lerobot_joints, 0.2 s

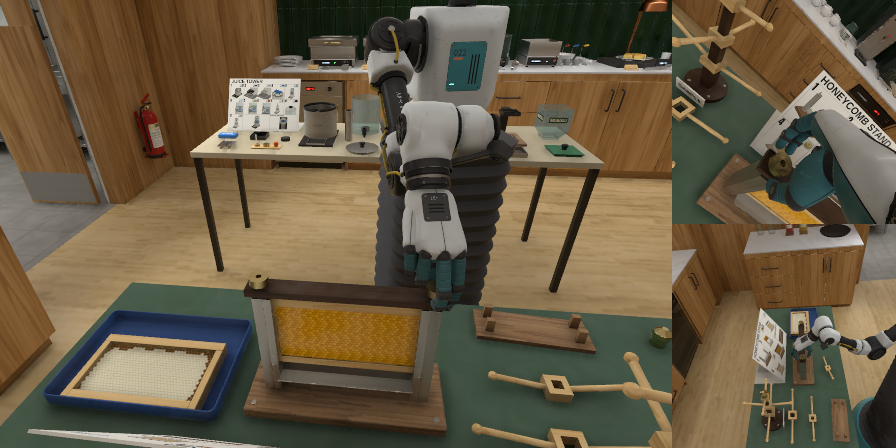R joints 41 -3 89 -6 -92 3, 606 -220 249, 0 0 -100, 100 -8 0, 39, tips 15 19 124, 24 74 126, 6 74 125, -9 40 63, -22 40 56. Torso joints 414. Base. Camera 1013 -395 599, -86 7 -50, 9 100 -2
{"j1.pos": 40.6, "j2.pos": -2.9, "j3.pos": 89.3, "j4.pos": -5.6, "j5.pos": -92.5, "j6.pos": 3.5, "grip.pos": 41, "thumb_x.pos": 14.9, "thumb_y.pos": 19.3, "thumb_z.pos": 124.0, "index_x.pos": 23.6, "index_y.pos": 73.6, "index_z.pos": 125.7, "middle_x.pos": 6.3, "middle_y.pos": 74.0, "middle_z.pos": 125.3, "ring_x.pos": -9.4, "ring_y.pos": 40.0, "ring_z.pos": 62.7, "little_x.pos": -21.8, "little_y.pos": 39.8, "little_z.pos": 56.2, "t1.pos": 414.4, "forward.pos": 0.0, "left.pos": 0.0, "turn_left.pos": 0.0}

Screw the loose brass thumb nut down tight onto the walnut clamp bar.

{"j1.pos": 43.0, "j2.pos": 5.2, "j3.pos": 87.9, "j4.pos": 19.8, "j5.pos": -96.0, "j6.pos": -18.7, "grip.pos": 35, "thumb_x.pos": 14.8, "thumb_y.pos": 22.5, "thumb_z.pos": 124.0, "index_x.pos": 23.6, "index_y.pos": 70.5, "index_z.pos": 125.5, "middle_x.pos": 6.3, "middle_y.pos": 72.0, "middle_z.pos": 125.2, "ring_x.pos": -10.4, "ring_y.pos": 40.0, "ring_z.pos": 66.3, "little_x.pos": -20.7, "little_y.pos": 39.0, "little_z.pos": 59.5, "t1.pos": 414.5, "forward.pos": 0.0, "left.pos": 0.0, "turn_left.pos": 0.0}
